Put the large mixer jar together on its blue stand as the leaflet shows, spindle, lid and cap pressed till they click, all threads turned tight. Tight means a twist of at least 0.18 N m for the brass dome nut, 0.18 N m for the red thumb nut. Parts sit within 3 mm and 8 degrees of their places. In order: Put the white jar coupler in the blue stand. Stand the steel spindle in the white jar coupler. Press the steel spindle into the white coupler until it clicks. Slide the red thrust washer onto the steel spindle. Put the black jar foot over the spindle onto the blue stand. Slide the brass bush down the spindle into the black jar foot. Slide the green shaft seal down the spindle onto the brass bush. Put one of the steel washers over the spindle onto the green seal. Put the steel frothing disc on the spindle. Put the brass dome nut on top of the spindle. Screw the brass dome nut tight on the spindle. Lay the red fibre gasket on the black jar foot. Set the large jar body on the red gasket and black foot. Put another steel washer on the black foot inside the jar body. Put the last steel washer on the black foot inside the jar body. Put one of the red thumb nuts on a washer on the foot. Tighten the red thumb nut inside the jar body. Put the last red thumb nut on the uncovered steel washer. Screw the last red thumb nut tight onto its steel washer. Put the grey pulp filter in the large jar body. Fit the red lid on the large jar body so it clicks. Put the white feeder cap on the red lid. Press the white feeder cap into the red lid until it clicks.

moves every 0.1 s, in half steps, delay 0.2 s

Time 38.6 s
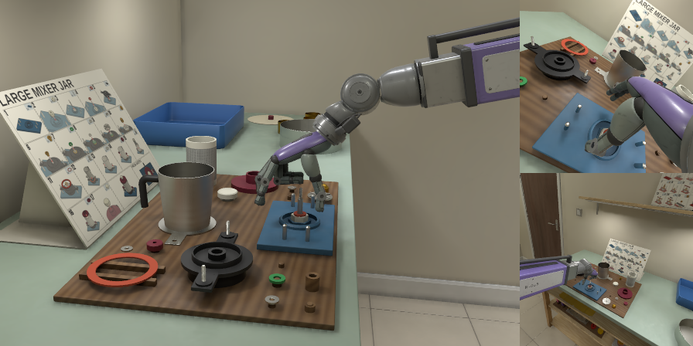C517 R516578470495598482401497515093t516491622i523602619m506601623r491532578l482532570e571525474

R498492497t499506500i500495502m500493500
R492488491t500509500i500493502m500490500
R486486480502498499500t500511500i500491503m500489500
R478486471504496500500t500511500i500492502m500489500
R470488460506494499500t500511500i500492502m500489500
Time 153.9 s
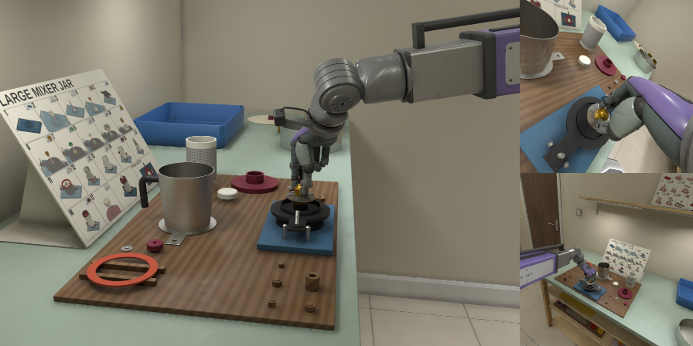C517 R522573478498600500487500599019t514529622i524563623m506563623r491531577l482532569e555519451

R499498503500562500500t508525490i497486496m498485494r500499496l501500496
R499498503500562500500t510525490r500499496l501499496
R499498503499558498500t512526490r500499496l500499496
R499498503499552498500m500488495r500499496l500500496
R499498503500532500500t514525490i496485496r500499496
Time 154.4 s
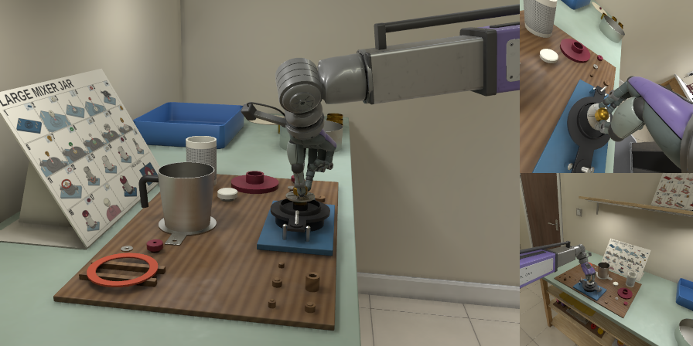C517 R522573478498600501541500591016t508530621i525562623m505562622r492529572l483531562e540519451

R499500503500512500500i496483495m501493497r500499496l500501498
hold
Rt513524490i497482495r500500497
Rt510518493i497486496m500495497
R499500505498496501500t503506498i499495499m500498499r500501500
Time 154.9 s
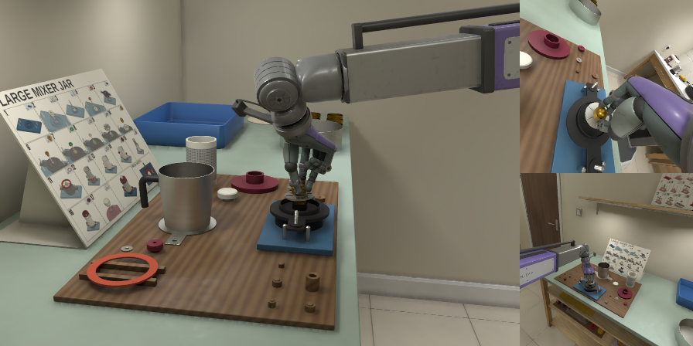C517 R522573477499600502562499578014t510532621i525564623m506558622r492528566l483531557e533520453

R499500505498494501500t499500500i499500500m499500500r500500501
Rt500499500i500501500m499500500
R499500503500494500500m500501500
R499500503500468500500t501500500i500501500m500501500
R501498502500442500500t501498500i500503500m500503500
R503498501501426502500t503494500i499506500m501508500r500500503l500500502
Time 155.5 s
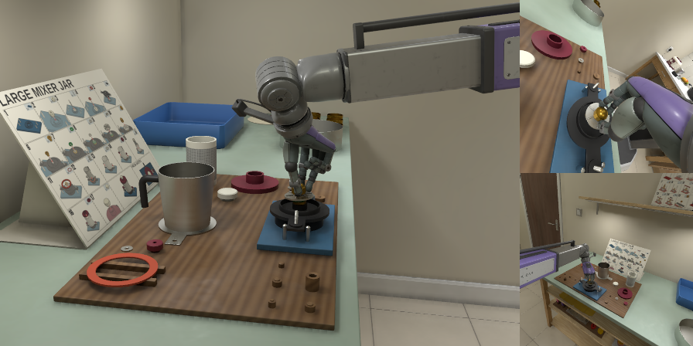C517 R522573478499600501560500580018t509529621i525565623m505560622r492528566l483531557e534519453

R504498500499420503500t505492500i499506500m501511500r500502505l500499506
R504498500498422501500t504495500m501510500r500501505l500499508
R505498501500430500500t502499501i500501500m500504501r499502508l499501509
R504498502501456502500r499502505
R503498501t501501501r500501503l500501505
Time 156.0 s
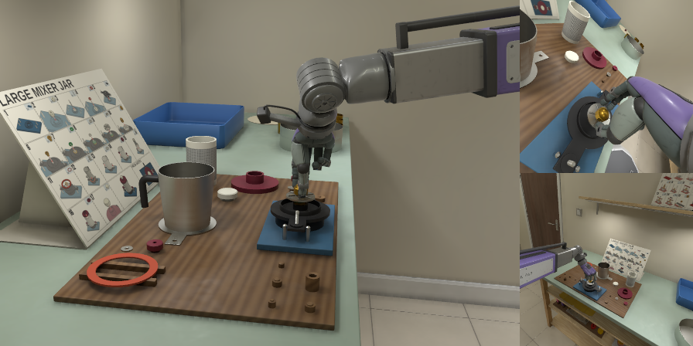C517 R522573477499600500505500600033t513523621i524572623m506570622r492529570l483531561e552519451

Rt501501500m500499500r500501502l500501502
Rl500501502
Rl500501502
hold
Rt500502500i500496500m500498500
Rt500505500i500493500m500495500
Rt500505500i500492500m500495500
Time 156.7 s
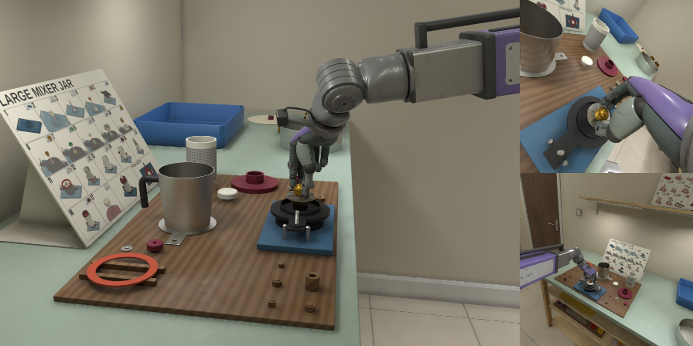C517 R522573477498600500479500598033t515524622i524572623m506572623r491531578l482532570e557519452

R501498502500502500500t500505500i500492499m500495500
Rt500505500i500497500m500495500
Rt500500499m500495500
Rt500500499m500495500
R501500502t501511497i499493499m500496498r500500498l501500500
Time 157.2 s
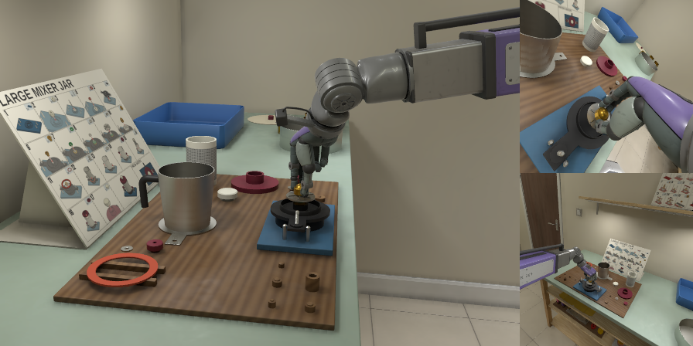C517 R522573477498600500480500598022t515528623i524564623m506566623r491531578l482532570e557519452

R501500502500502500500t502521493i498490497m500493496r500499496l501499496
R501498502500522500500t503522493
R501498502500544500500i498490497m499492496r500499496l501499496
R499498503500556500500i498489497m499490496r500499496l501499496
R499498503500560500500t505522492i498488497m499488495r500499496
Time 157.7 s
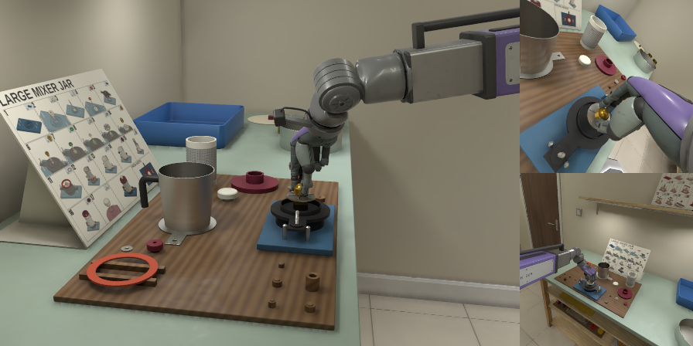C517 R522573478498600500487500599019t514530622i524564623m507564623r492531576l483532567e555519451

R501498502500562500500t508524491i497487497m500487495r500499496l501500496
R501498502500562500500t509525489i497485496r500499496l501500496
R499498503500560500500t510525490r500499496l501500496
R499500503499552498500t512525490r500499496
R499498503499532498500t514525490m499488495r500499496l500500498
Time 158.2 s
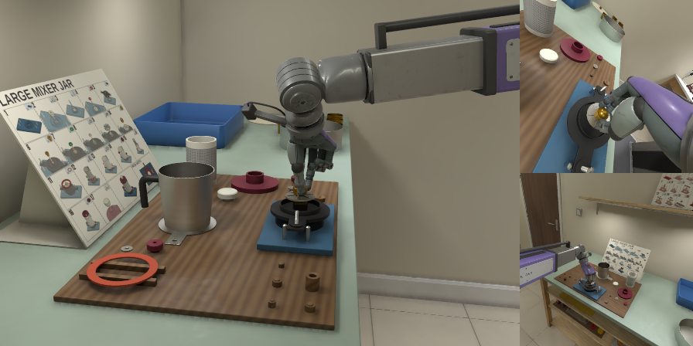C517 R522573478498600501535500593017t509531621i525563623m506563622r492529571l483531562e540519451

Rt514524490i496483495m499492496r500500496
hold
hold
R500500504500498500500t507513496i498491498m500496499r500500499
R500500504500496500500t499500500i501500500m501500500r500500501
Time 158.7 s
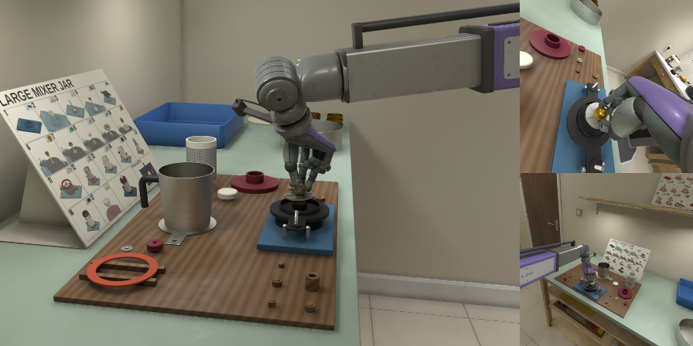C517 R522573477499600501562500579014t509532621i525564623m506560621r492528566l483531557e533519453

Rm500501500
R499500503498494501500t500499500i500501500m500501500
R499500503498468501500m500501500
R501498502501440502500t501499500i499501500m500501500
R504498500501426502500t502495500i500505500m500505500l500500501
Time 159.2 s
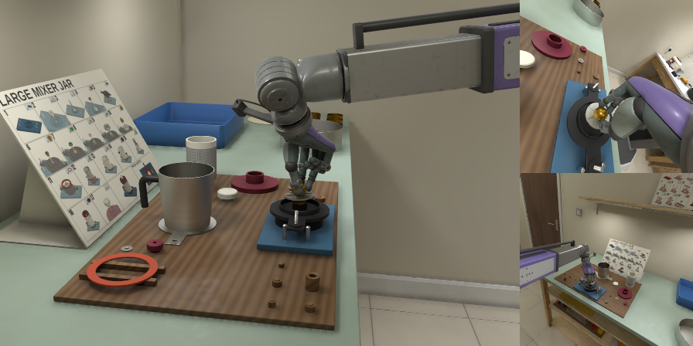C517 R522573478499600501559500580018t508531621i525566623m506561621r492528567l483531557e534519453

R504500500500420500500t504491500i499508499m500510500r500500503l500499505
R503500501500422500500t505493500i499506499m500510500r500500505l499501508
R503498501501430502500t504497501i499502500m500505501r499502508l500501506
R504496502501458502500i500499500r499502505l500501504
Rt502501500r499502505l500501502
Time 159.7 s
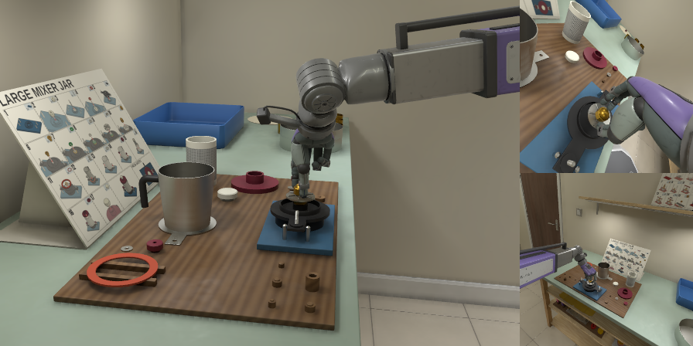C517 R522573477499600500498500600034t512523621i524573623m506571622r492528570l483530561e552519451

R503500501498498501500i500499500r500501503l500500502
Rl500501506
hold
R501498502l500501502
R500494500l500501502
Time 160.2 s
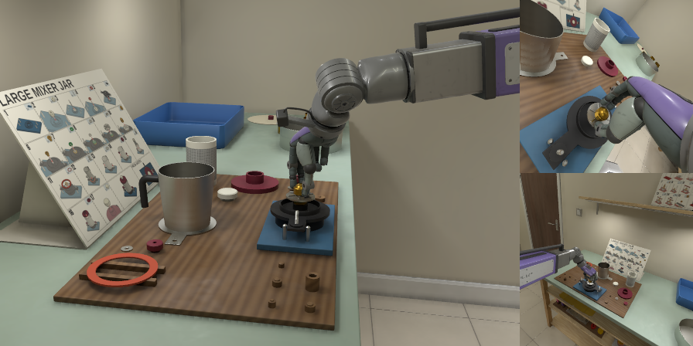C517 R522573477499600500479500598034t515523622i524572623m506572623r491531577l483531567e557519452

R500478500
R497458499t500497500i500502500m500502500
R494436497t500494500i500506500m500506500l500500501
R491416493t500493500i500507500m500506500
R489408493
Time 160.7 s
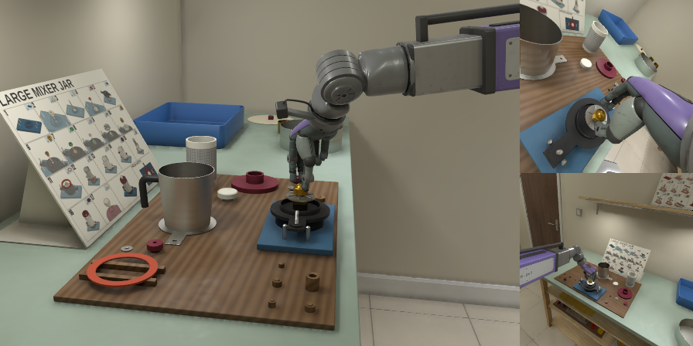C517 R522569477499600500479500598034t515523622i524572623m506573623r491531578l482532570e557515452

R489412493i500502500
R490432494
R493454495
R496478498
hold
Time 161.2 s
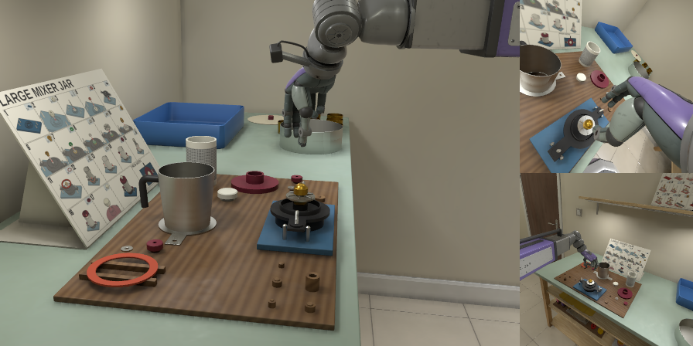C517 R519547475499600500479500598047t515516622i524579623m506578623r491531578l482532570e554497450

R502498503
R502498503
hold
hold
B500504497
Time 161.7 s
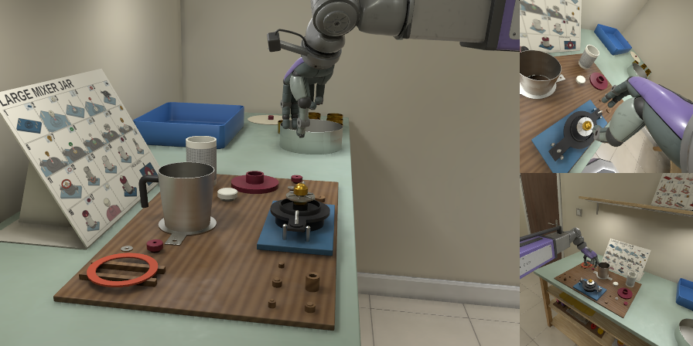C517 R518544475499600500479500598047t515516622i524579623m506578623r491531578l482532570e554495450

B502514487
B505529475
B507543463
B508551455
B509555451
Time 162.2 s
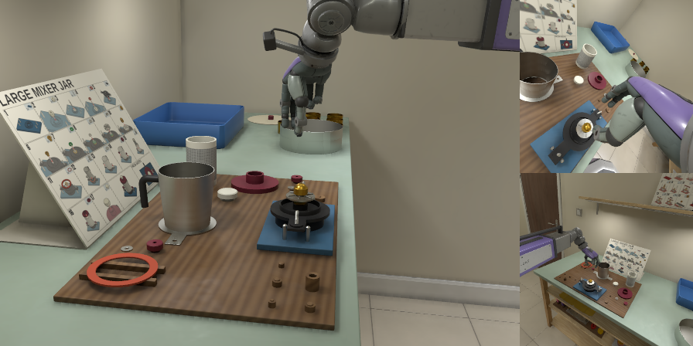C517 R518544476498600499483500599047t515516622i524579623m506578623r491531578l482532570e552495449

B510555452
B509550456
B506540465
B504526477
B502512489
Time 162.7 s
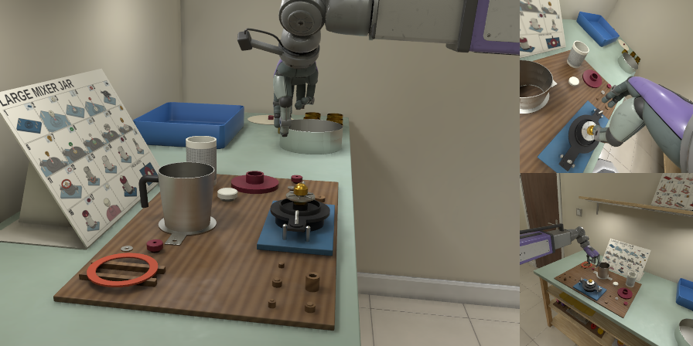C517 R512544477499600500502500600047t515516622i524579623m506578623r491531578l482532570e542495445

hold
hold
hold
hold
hold
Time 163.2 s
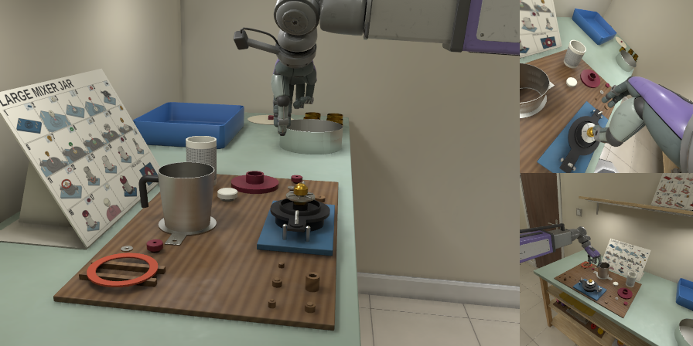C517 R512544478498600500505500600047t515516622i524579623m506578623r491531578l482532570e540495445

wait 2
Rt500495502i500507499m500503500r500501500
Rt500478502i500525494m500517498r499505511l500501503
Rt499462495i498537487m499536492r495536534l495518525
Rt498457485i497538482m498541486r495577531l488553531
Rt500467481i498528481m498533484r495586512l485582508
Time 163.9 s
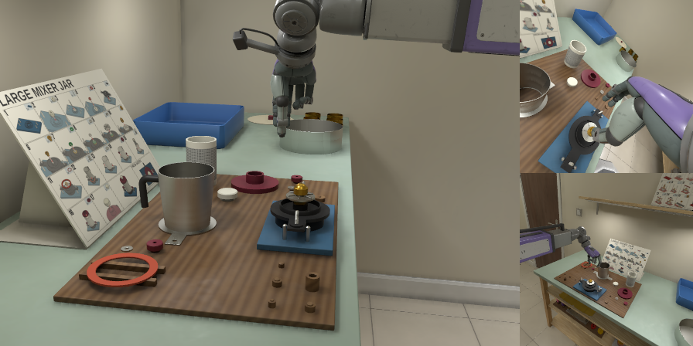C517 R512544477499600500505500600061t515509624i524588622m506583623r491532581l482532571e540495444

Rt498483486i499516487m499519488r500568488l492570487
Rt501494492m500510492r502533485l496540478
Rt501498498m500505496r502513491l501515485
R500500500t502501500i500499501m500499501r501499501l502501499
R486506489500496500500t501504503i500495505m500494506r500493506l503495506
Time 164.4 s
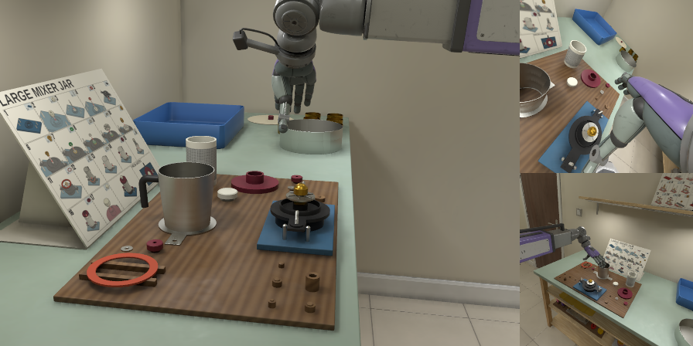C517 R512544478499600500505500600093t513464606i521629600m504628606r486626605l468614588e540495444

R469514475500492500500t500508505i500492508m500491509r500489509l503491510
R445526456500484500500t500508508i500490509m500489509r500489509l502495505
R425536442500478500500t500512508i500489508m500495504r500496504l501497503
R414542434500476500500t500509506i500494504m500495504r500496503l500498502
R411544431500476500500t500504502i500495503m500496503r500497502
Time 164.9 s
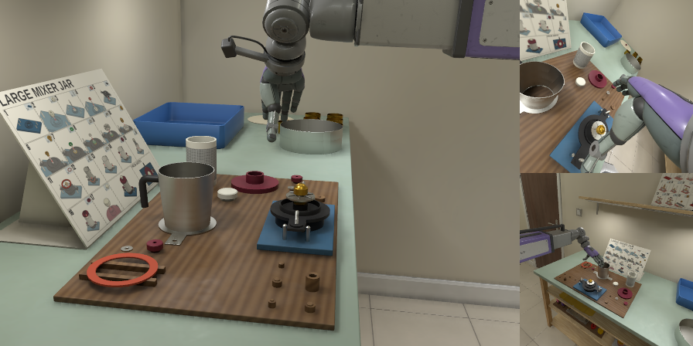C517 R507547474499600500500500600093t515468609i521624605m504624610r487623607l471615588e535498440

R409542429499476501500i500498502l500499501
R409542429499476501500t500500499
R409542429499476501500t500499500i500501500
R411544431499476501500t501508503i500496502m500497501
R411548431499476501500t500501500i500499500m499500500
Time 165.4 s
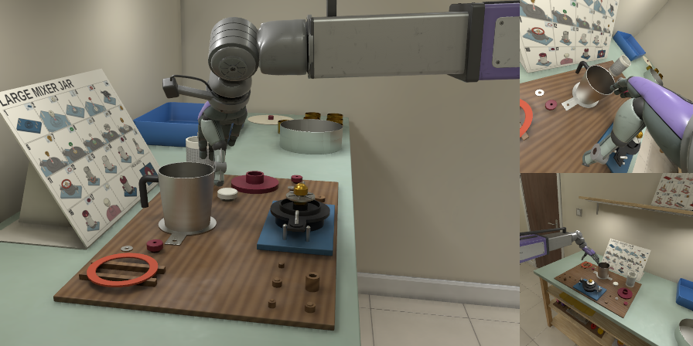C517 R480560453500600500476500597093t514478616i521615612m504616616r488617612l471612591e516508426

R414552431499476501500m500501500
R419560436499478501500i500502499
R429566444500480500500
R452560463499486501500
R475548480499492501500
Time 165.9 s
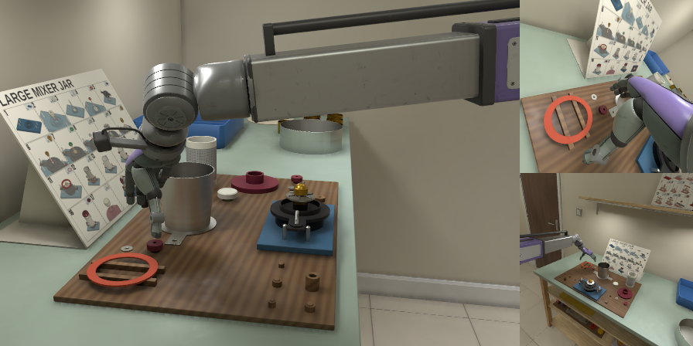C517 R456575434500600500455500589093t515479616i521614612m504616616r488617612l471612591e497521412

R493526493
hold
hold
R503498503
hold
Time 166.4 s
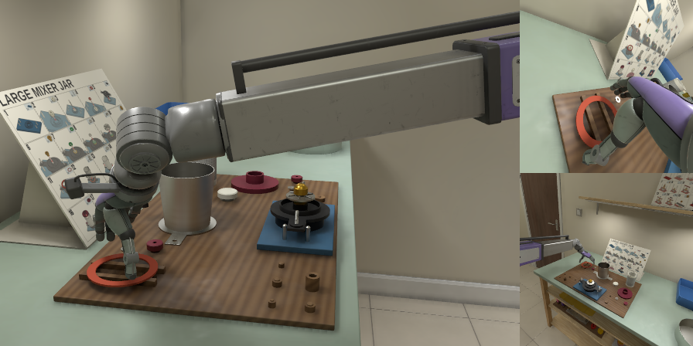C517 R448586428501600500449500586093t515479616i521615612m504616616r488617612l471612591e491530408

hold
hold
R503510500
R504520499
R503524500
R501520501
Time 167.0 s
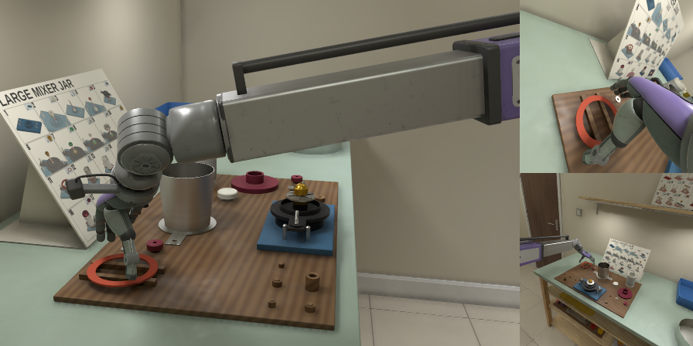C517 R449587428500600500449500586093t515479616i521615612m504616616r488617612l471612591e491531408

R503512503
hold
hold
Rt500501500i500498501m500497501r500499501l500498501
Rt500505502i500495503m500494503r500496503l500496504
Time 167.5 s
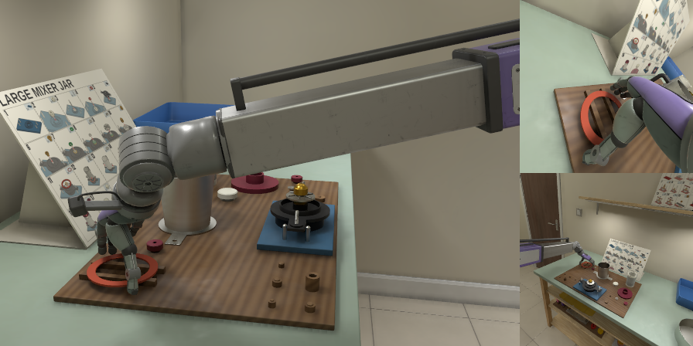C517 R449592429500600500449500586093t515479616i521615612m504616616r488617612l471612591e491536408

Rr500495503l500495504
Rt500504502i500496503m500496503r500495503l500495504
Ri500496503m500496503r500495503l500496503
Rt500501501i500496503m500496503r500496503l500495503
Rt500502501i500494503m500495502r500495503l500494503
Rt500503502i500494503m500494501r500494502l500495503
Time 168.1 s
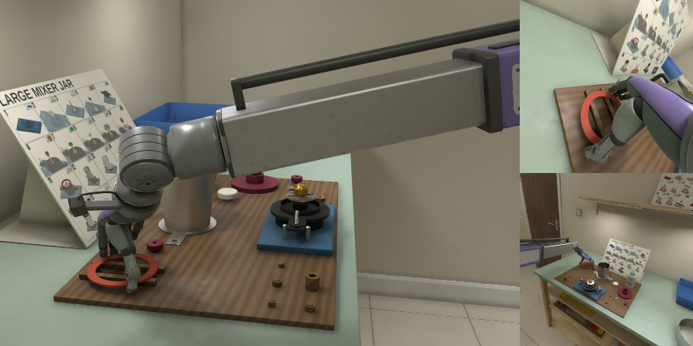C517 R449592428500600500449500586093t515484618i521609616m504610620r488611617l471605596e491536408

Rt500503502i500494502m500495501r500493501l500498501
Rt500500501i501500500
Rt500502500i500501500r500495500l501500500
Rt500507501i500498500m500498500l501497502
Rt500511502i499495501m500497500
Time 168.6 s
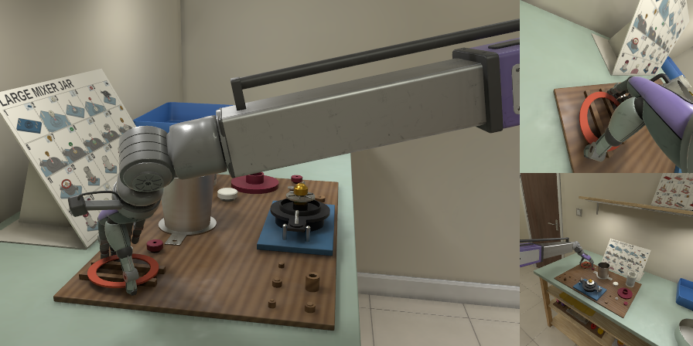C517 R449592429500600500449500586093t515486620i521603619m504603623r488602620l471600599e491536408

Rt500509502m500496500
Rt499507501i500495502m500495501r500497501
Rt498506500m500494501r500496501
Rt497505500
R503494500
